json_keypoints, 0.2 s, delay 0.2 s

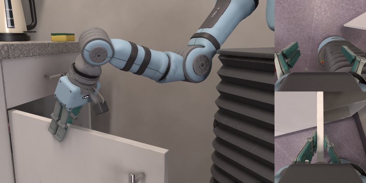R 534 -294 670, 26 -45 -85, -86 -51 1, 18. L 357 212 603, 0 0 -100, 0 -100 0, 120. Camera 624 305 884, -43 -88 -21, -90 44 0
{"right": {"points": [503.2, -240.0, 772.7, 550.1, -284.7, 670.0, 517.5, -303.9, 670.4]}, "left": {"points": [356.8, 212.2, 722.6, 356.8, 142.2, 602.6, 356.8, 282.2, 602.6]}}

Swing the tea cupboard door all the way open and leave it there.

{"right": {"points": [502.9, -241.8, 772.7, 561.2, -279.7, 669.9, 507.0, -311.4, 670.1]}, "left": {"points": [356.5, 212.1, 722.8, 356.6, 142.1, 602.8, 356.6, 282.1, 602.9]}}
